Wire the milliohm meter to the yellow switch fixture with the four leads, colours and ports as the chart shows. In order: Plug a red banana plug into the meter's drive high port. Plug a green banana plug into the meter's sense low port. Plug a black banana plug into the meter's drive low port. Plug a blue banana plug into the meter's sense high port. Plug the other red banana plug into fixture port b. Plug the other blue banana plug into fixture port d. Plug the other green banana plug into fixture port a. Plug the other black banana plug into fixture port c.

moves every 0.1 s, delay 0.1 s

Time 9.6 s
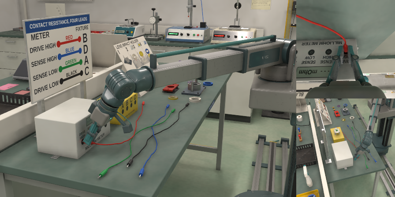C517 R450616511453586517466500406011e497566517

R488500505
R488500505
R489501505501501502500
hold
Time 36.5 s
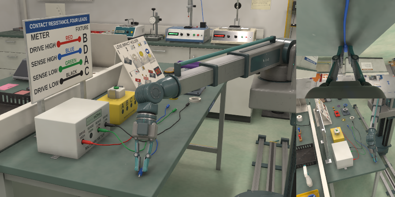C517 R493626483489586450598500479011e518576528

R491460513500531500500
R486461518500536500500
R483468523500537500500
R479479528500538500500
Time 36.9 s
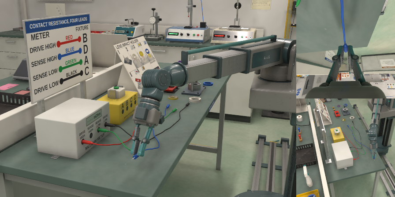C517 R490614488473586456585500448011e523566529

R477488532500538500500
R475494534500539501500
R475497535500539501500
R475498536500538501500
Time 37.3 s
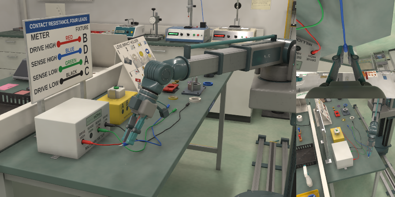C517 R482609498458586471556500417011e525561531

R474499536500538500500
R474500536500538500500
R473502536500539500500
R470507534501539500500
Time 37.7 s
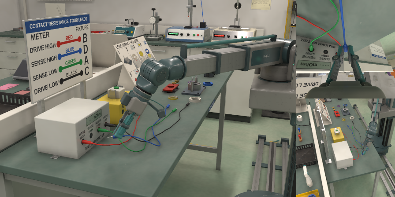C517 R474609510449586491516499401011e522561531

R468513531501538500500
R469518525501532500500
R473519518500525500500
R482514510500516500500
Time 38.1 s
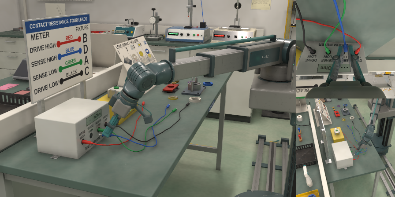C517 R463613519450586513476500403011e512564529

hold
R497502502
hold
hold
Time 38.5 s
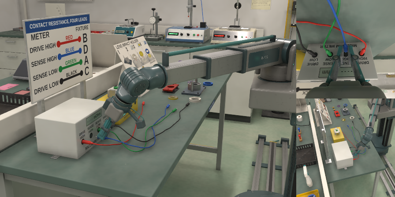C517 R460616521452586518466500406011e507567527

hold
R499500500
R497500501
R495500503
R493500503
R493499503
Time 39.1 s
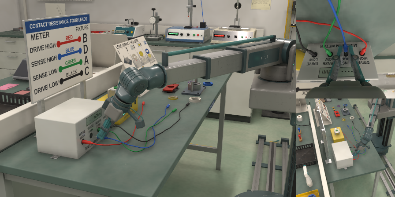C517 R459616522452586518466500406011e506567527

R493499503
R493500503
R493500503
R493500502
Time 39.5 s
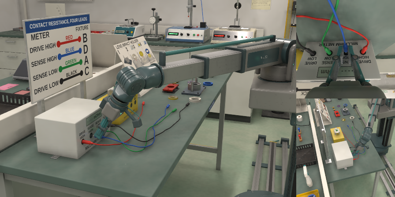C517 R457616523452586517466500406011e504566528

R492500503
R491500503
R490500504
R491500503
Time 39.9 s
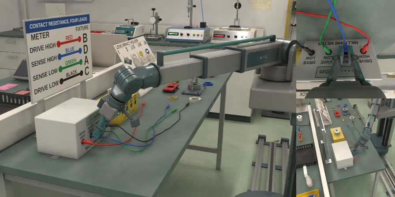C517 R455616523452586517466500406011e502566529

R490500504
R489500505
R488501505
hold
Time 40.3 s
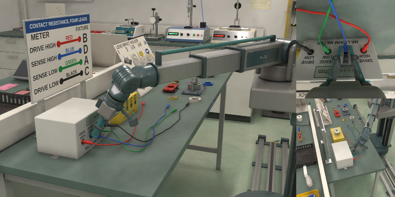C517 R454616524453587517466500406011e500566529

hold
R498500501
R502500499
R503500499
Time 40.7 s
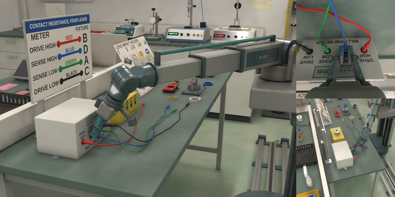C517 R453616524453587517466500406011e500566529

hold
hold
R501500501500500500515
hold
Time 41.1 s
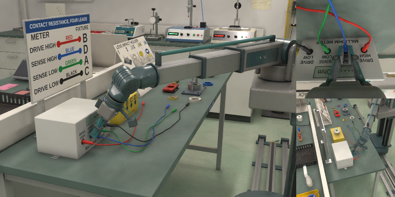C517 R453616524452586517466500406011e501567529

hold
hold
R499500500
hold
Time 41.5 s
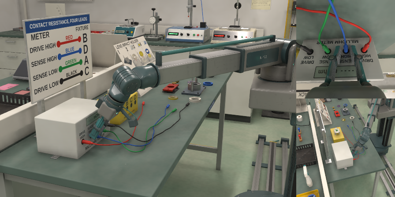C517 R454616524452586517466500406026e501567529

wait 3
R507489498500500500505
R516477497500500500510
R528462503
R538454515
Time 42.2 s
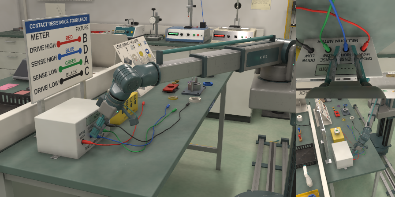C517 R455613523452586517466500406028e503564529

R541456533
R541462549
R539468560
R538471564
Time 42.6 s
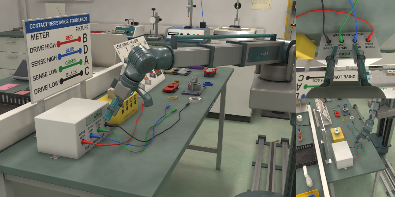C517 R468599532452586517466500406036e515552538

R538471566
R538472566
R538472566
R537473564
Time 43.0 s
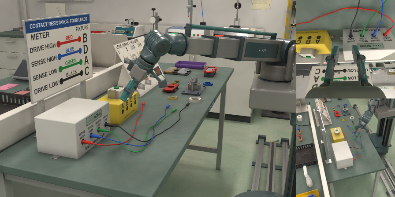C517 R480589553452586517466499406036e528544558

R532476555501501500500
R525481543
R515489527
hold
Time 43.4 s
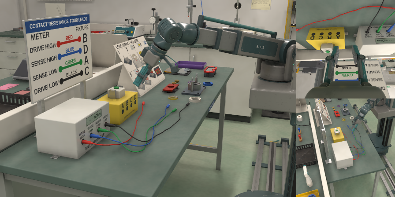C517 R491581572452586517466500406036e539537575

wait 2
R500500500
hold
B500501499
B500504495
